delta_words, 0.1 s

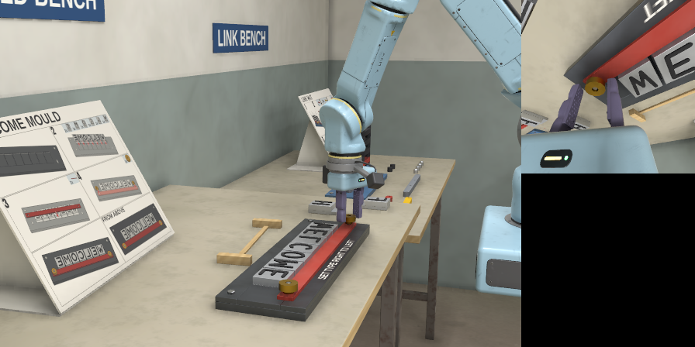R 159 336 1283, -1 100 0, -73 -1 -69, 38. Camera 383, 0 19 98, 100 0 0

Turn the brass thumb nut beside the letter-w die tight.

R right 7 near 5 tipaway 1 ccw 27
